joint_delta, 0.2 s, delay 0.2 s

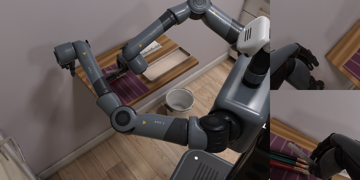R joints 109 33 -102 86 -114 85 -66, 609 -25 914, 21 -13 -97, 78 -58 25, 8, tips 17 34 123, 25 60 124, 6 58 125, -13 42 57. L joints 75 37 -45 58 72 -69 -3, 773 149 975, -1 1 -100, -84 55 1, 37, tips 17 -20 124, 26 -74 124, 6 -73 124, -13 -40 67. Torso joints 557. Base. Camera 61 722 1887, 34 -53 -78, -85 -52 -1

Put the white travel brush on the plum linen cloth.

R485437491482440432469492t501509497i500497499m500495498r500499500 L500500500500500500500501t500500500i500500500m500499500r500500500 B500500500
